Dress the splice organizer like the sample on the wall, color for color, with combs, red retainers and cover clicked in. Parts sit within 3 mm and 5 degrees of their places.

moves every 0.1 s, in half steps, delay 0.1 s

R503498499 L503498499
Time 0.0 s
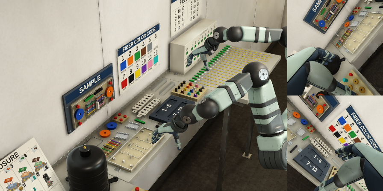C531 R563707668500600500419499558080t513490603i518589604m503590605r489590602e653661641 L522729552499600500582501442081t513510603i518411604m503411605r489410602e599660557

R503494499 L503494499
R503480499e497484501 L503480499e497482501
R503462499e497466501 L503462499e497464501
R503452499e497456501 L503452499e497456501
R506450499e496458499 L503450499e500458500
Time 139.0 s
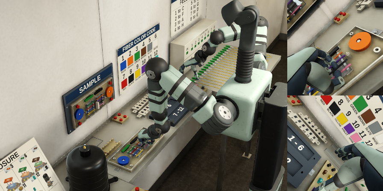C531 R559748719500600500415500553080t513490603i518589604m503590605r489590602e644680719 L502785626505598518586505449000t514470590i516450592m506463556r491465549e516669593

L485468523t500501500m500500505r500501505
L486478522
L488484514
L494490506m499500501r500500501
L497496501
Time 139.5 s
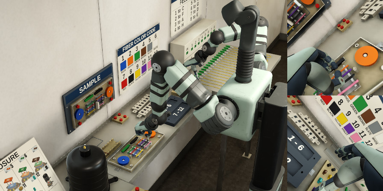C531 R559748719499600500415500553080t513490603i518589604m503590605r489590602e644680719 L498778632505598518586505449001t514470590i515451592m506463561r491466555e521664594

hold
hold
L501498498
hold
hold
Lt500503504i499496505
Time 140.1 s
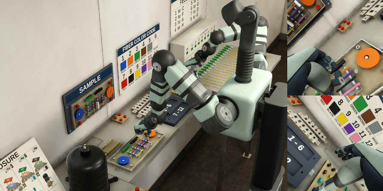C531 R559748719499600500415500553080t513490603i518589604m503590605r489590602e644680719 L498778632505598518586505449001t514470590i515451592m505464562r491466555e521664594

Lt500514512i497484512
Lt500528514i497469512
Lt499534510i498468507
Lt499527503i500476501
Lt499516498i501488498
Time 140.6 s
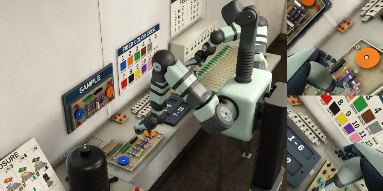C531 R559748719499600500415500553080t513490603i518589604m503590605r489590602e644680719 L498778632505598518586505449052t514504605i512415605m505464562r491466555e521664594

Lt499507498
Lt499503499
hold
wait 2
L496500507500504500500t500494501i500502500
L489500517499508502500t500491501i500505501
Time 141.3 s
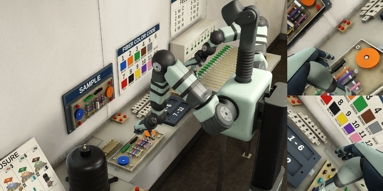C531 R559748719499600500415500553080t513490603i518589604m503590605r489590602e644680719 L498778633505598518585505448059t513510603i513412604m505464562r491466555e520665594

L481500528499514502500t500488501i500508501
L476500537499520502500t500488500i500509500
L471500541498526503500t500488500i500507499
L471500543498530506500t500488500
L471500543498530506500t500488500i500504499
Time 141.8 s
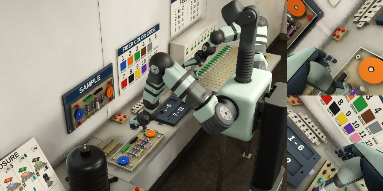C531 R559748719499600500415500553080t513490603i518589604m503590605r489590602e644680719 L491778643505599515573506432035t513492604i513426606m505464562r491466555e518668594

L474500540499530504500t500488500i500507500
L474498540499532504500t500491500i500510500
L475500538498532506500t500496500i500511500
L476500537498530506500t500498500i500511500
L477500538499530504500t500498500i500505500
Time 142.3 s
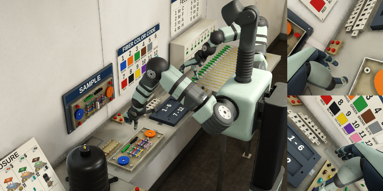C531 R559748719499600500415500553080t513490603i518589604m503590605r489590602e644680719 L484779655504599511550508414017t513480605i513439606m505464562r491466555e514674596

L476500539499532504500t500500499
L475500538498530506500t500494499i500506499r500500499
L474498540498530506500t500499500i500502500r500500501
L474498540499530504500t500498500i500504499r501500500
L472500542499532504500t501492498i501510497m500500498r500500498
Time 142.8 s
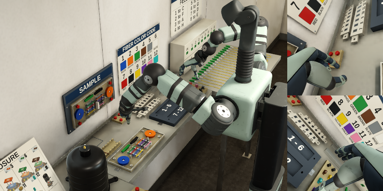C531 R559748719499600500415500553080t513490603i518589604m503590605r489590602e644680719 L476779666502600508522508403012t513478604i513444605m505464562r492466556e511684600

L471502543498530506500t500501500i499499500m500500501r501500500
L473504544498526503500r500500501
L475504541499522502500
L482508527501516503500
L488510514501508503500
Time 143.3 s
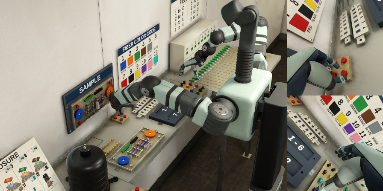C531 R559748719499600500415500553080t513490603i518589604m503590605r489590602e644680719 L469781677501600506499506400012t513478604i513443605m505464563r492466556e508700605

L495506504
L500502500502500501500
hold
L502500497
hold
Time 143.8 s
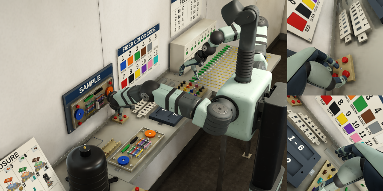C531 R559748719499600500415500553080t513490603i518589604m503590605r489590602e644680719 L469782678500600507498507400013t513478604i513443605m505464563r492466556e508703605

hold
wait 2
L502496497
L503496495
hold
hold
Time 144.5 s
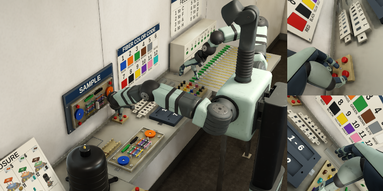C531 R559748719499600500415500553080t513490603i518589604m503590605r489590602e644680719 L469782678500600507498507400013t513478604i513443605m505464563r492466556e508703605

hold
L499506497
L499514497
L502516497
L502514497
L502508497
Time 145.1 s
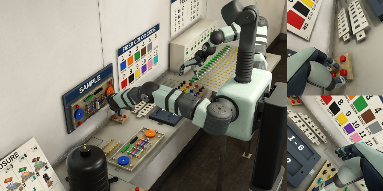C531 R559748719499600500415500553080t513490603i518589604m503590605r489590602e644680719 L469785678500600507498507400013t513478604i513443605m505464563r492466556e508706605

L502504497
hold
L502500497
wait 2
Lt500499500i500502500
Lt500496500i500505500
hold
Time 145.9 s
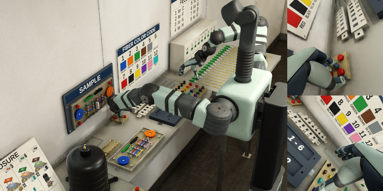C531 R559748719499600500415500553080t513490603i518589604m503590605r489590602e644680719 L468786678500600507498507400012t513478604i513444605m505464563r492466556e508707605

Lt500496500i500505500
Lt500502500i501505500
Lt500502500i501505500
Lt500498500i500502499m500500499
Lt501493499i501506498m500500498r500500498
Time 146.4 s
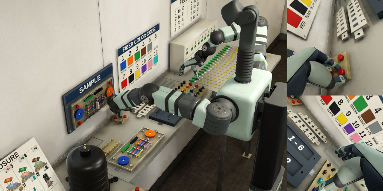C531 R559748719499600500415500553080t513490603i518589604m503590605r489590602e644680719 L468786678500600507498507400008t512477604i513450606m505464563r492466556e508707605

Lt501489497i501509496m500500497r500500497
Lt501490497
Lt501489497i501509497m500500497r500500498
L502496497r500500498
L502492497m500500497r500500498
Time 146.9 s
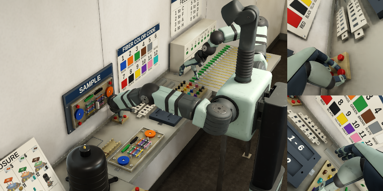C531 R559748719499600500415500553080t513490603i518589604m503590605r489590602e644680719 L468786678500600507498507400006t512475604i513451605m505463559r492466553e508707605

L502486497t501492498i501508498r500500498
L503478495t501496499i501504499m500500497r500500498
L514468486500498500500
L530464472500496500500r500499499
L553470456500492500500
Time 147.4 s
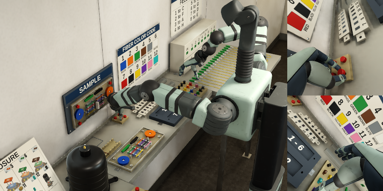C531 R559748719500600500415500553080t513490603i518589604m503590605r489590602e644680719 L470781677500600507499507400006t512475604i514450605m505463556r492466550e509696604

L571482439500488500500
L580492430500486500500t501494499i500506498
L581500429500486500500t502492498i501507497m500500499r499499499
L572506435498486499500t502491498i501508497m500499498r499499498
L559510448498490499500t501490497i501509497
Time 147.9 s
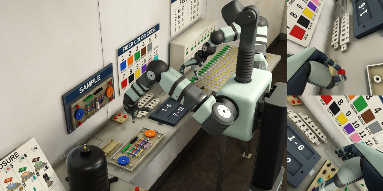C531 R560748719499600500415500553080t513490603i518589604m503590605r489590602e644680719 L490778661498600507511507401006t513475604i513451605m505463555r492465549e517675601

L539516466t501489497i501510497
L523520479499498497500t501491498i502508498m500500499r500500499
L509516489t501495499i501505499
L503508495t501496499i501504499m500500501r500500501
L501502498
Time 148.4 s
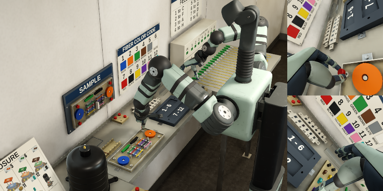C531 R559748719500600500415500553080t513490603i518589604m503590605r489590602e644680719 L497782654499600506515506401006t513475604i514450606m505462553r491464547e517674601

Lm500501502
Lr500501501
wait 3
L499500497
hold
hold
L499504497
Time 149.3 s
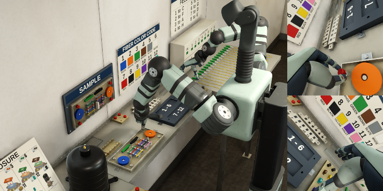C531 R559748719499600500415500553080t513490603i518589604m503590605r489590602e644680719 L497782655499600506514506401006t513475604i514450606m505463555r491465549e517675601

L498508499
L500508500501500498500
L501506498
L501504498
L499502497
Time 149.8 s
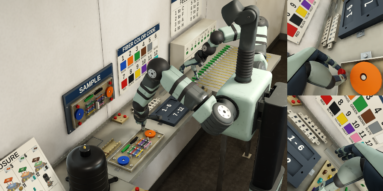C531 R559748719499600500415500553080t513490603i518589604m503590605r489590602e644680719 L496784655500600507515507401006t513475604i514450606m505463555r491465549e516677602

hold
L502500497
hold
hold
Lt500497499i500504499m500500501r500500501
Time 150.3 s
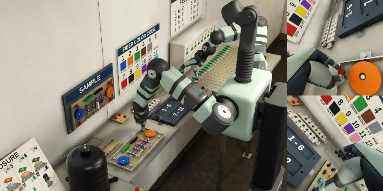C531 R559748719499600500415500553080t513490603i518589604m503590605r489590602e644680719 L496785655500600507515507401006t513475604i514450606m505463555r491465549e516677602

Lt500499500i500501500m500500501r500500501
Lt500501500i500499500m500500499r500500499
Lm500500499r500500499
Lt500501500i500499500
Lt500501500i500499500
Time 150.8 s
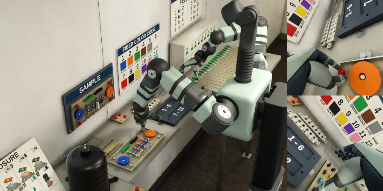C531 R559748719499600500415500553080t513490603i518589604m503590605r489590602e644680719 L497785655500600507514507401008t513476604i514449606m505463555r491465549e516677602

Lt501503500i500497500
Lt501504500i500496500
Lt500503500i499495500m500500502r500501503
Lt499500500m500500503r500501504
Lm500500503r500501505
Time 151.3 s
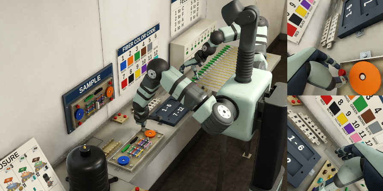C531 R559748719499600500415500553080t513490603i518589604m503590605r489590602e644680719 L497785655500600507514507401014t513480604i513444606m505463556r491466550e516677602

Lr500500504
L499496497m500500502
L499486497
L497476501m500500502
L484476521502502501500m500500502
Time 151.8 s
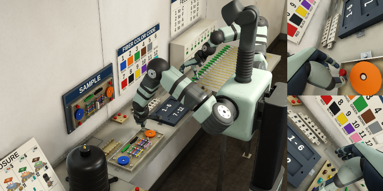C531 R559748719500600500415500553080t513490603i518589604m503590605r489590602e644680719 L496783655500600507514507401013t512479604i513443606m505464559r491466555e517675601

L467482543502506501500
L454490563500510500500m500500502
L444494573499512502500m500500502
L442498577499514502500
L443498575499514502500
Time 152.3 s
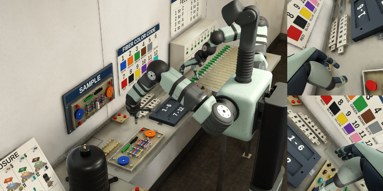C531 R559748719499600500415500553080t513490603i518589604m503590605r489590602e644680719 L485779670500600506506506400013t512479604i513443606m505464562r491466555e514685606

L449500567502512501500
L457502553502508501500
L471506536502506501500
L484508521
L493506507
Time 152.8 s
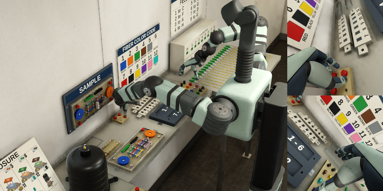C531 R559748719499600500415500553080t513490603i518589604m503590605r489590602e644680719 L474781685501600506497506400013t512479604i513443606m505464562r491466555e511704609

L498502499
L502500497
hold
hold
hold
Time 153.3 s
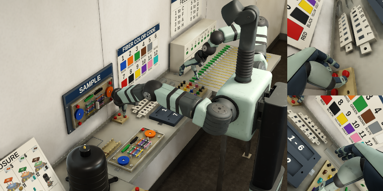C531 R559748719499600500415500553080t513490603i518589604m503590605r489590602e644680719 L473782686500600506498506400013t512479604i513443606m505464562r491466555e511706610

L502506497
L502514497
L502516497
L502512497
L502508497
L502506497
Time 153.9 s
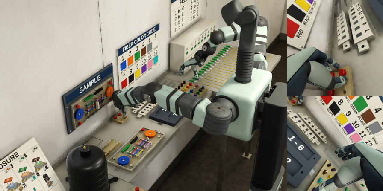C531 R559748719499600500415500553080t513490603i518589604m503590605r489590602e644680719 L473786686500600506498506400013t512479604i513443606m505464562r491466555e511709610

hold
hold
hold
Lt500499500i500504499
Lt500495500i500507499
Li500506500
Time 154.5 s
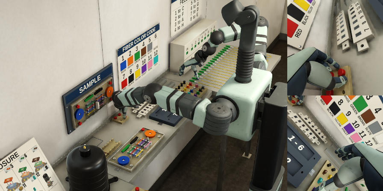C531 R559748719499600500415500553080t513490603i518589604m503590605r489590602e644680719 L473786686500600506498506400012t512478604i513444605m505464562r491466555e511709610

Li500504500
Lt500495500i500504500
Lt501497500i501506500
Lt501496499i501504499
Lt501492497i501508497m500500498r500500499
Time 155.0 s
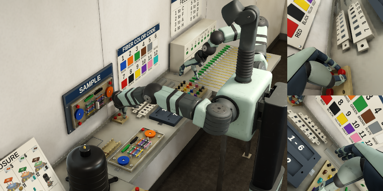C531 R559748719499600500415500553080t513490603i518589604m503590605r489590602e644680719 L473786686500600506498506400006t512475605i513450606m505464562r491466555e511709610

Lt501488496i502511495m500500497r500500497
L501500496i501510496
L502496497t501488497m500500497
L502488497502500501500i502510497m500500497r500500498
L504478493r501500498
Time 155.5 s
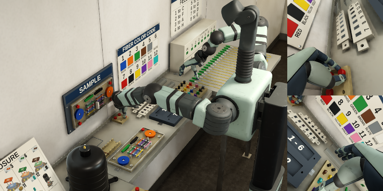C531 R559748719499600500415500553080t513490603i518589604m503590605r489590602e644680719 L473786686500600506498506400005t512474604i513451605m505464559r491466552e511708610

L514466483500498500500
L530460469500496500500m500500497r500499498
L551468448500496500500
L569480428500494500500
L576490421500490500500t502489497i501511496m500499498r500499498
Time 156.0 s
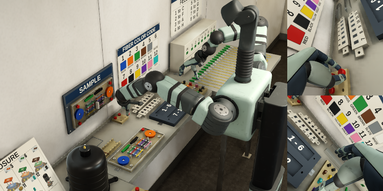C531 R559748719499600500415500553080t513490603i518589604m503590605r489590602e644680719 L481778678499600507500507400005t512474604i514451606m505463555r491465549e515686607

L578498418498490499500
L578502418498490499500
L577502419499490497500
L577502419499492497500
L575502423498492499500e521468490
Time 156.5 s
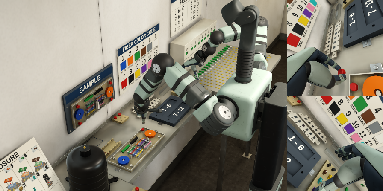C531 R559748719499600500415500553080t513490603i518589604m503590605r489590602e644680719 L502777657499600507510507401005t513474604i513451605m505462553r491464548e522670603

L567506432500494500500e515480496
L556510444500496500500e503494495
L536516464
L519518479498498499500
L507514490
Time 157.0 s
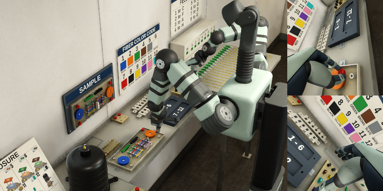C531 R560748719499600500415500553080t513490603i518589604m503590605r489590602e644680719 L516780643498600507514507401005t513474604i513451605m505462553r491464548e523668602

L503508495
L501504498
hold
hold
hold
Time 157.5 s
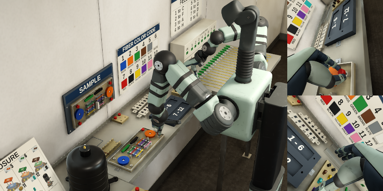C531 R559748719499600500415500553080t513490603i518589604m503590605r489590602e644680719 L516782643499600506515506401005t513474604i513451605m505462553r491464548e522669602

L501502498
L501506498
L501508498
L499506497
L499506497
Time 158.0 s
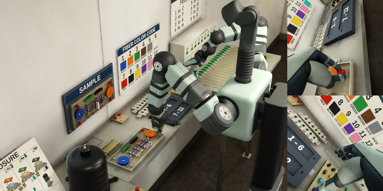C531 R559748719499600500415500553080t513490603i518589604m503590605r489590602e644680719 L516784643499600506515506401005t513474604i513451605m505462553r491464548e522670603

hold
hold
L502500497
hold
hold
